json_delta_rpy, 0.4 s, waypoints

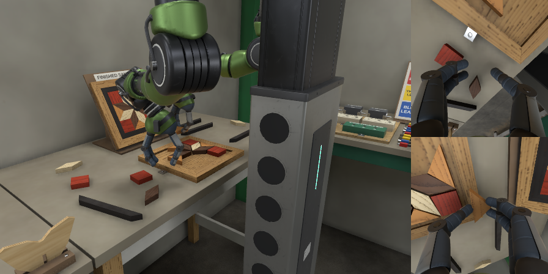R 403 -162 75, 25 -3 -97, 96 -10 25, 22, tips 0 -20 145, 12 19 147, -12 19 147. L 237 93 70, 0 -1 -100, -89 -46 1, 40, tips 0 29 146, 12 -28 147, -12 -28 147. Base. Camera -352 642 426, 58 -74 -34, -79 -61 -1

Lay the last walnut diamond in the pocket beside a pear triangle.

{"right": {"position": {"x": -112.9, "y": 41.9, "z": 3.0}, "rotation": {"roll": 0.3, "pitch": 2.5, "yaw": 3.3}, "grip": 0.06, "thumb": {"thumb_x": 0.0, "thumb_y": 5.4, "thumb_z": -1.6}, "index": {"index_x": 0.0, "index_y": -3.9, "index_z": -1.0}, "middle": {"middle_x": 0.0, "middle_y": -4.9, "middle_z": -1.2}}, "left": {"position": {"x": -38.8, "y": 80.1, "z": -12.7}, "rotation": {"roll": 0.7, "pitch": -0.4, "yaw": 16.6}, "thumb": {"thumb_x": 0.0, "thumb_y": -0.7, "thumb_z": 0.0}, "index": {"index_x": 0.0, "index_y": -0.1, "index_z": -0.1}, "middle": {"middle_x": 0.0, "middle_y": -0.1, "middle_z": -0.1}}, "base": {"forward": -0.2, "left": -0.2, "turn_left": 0.0}}
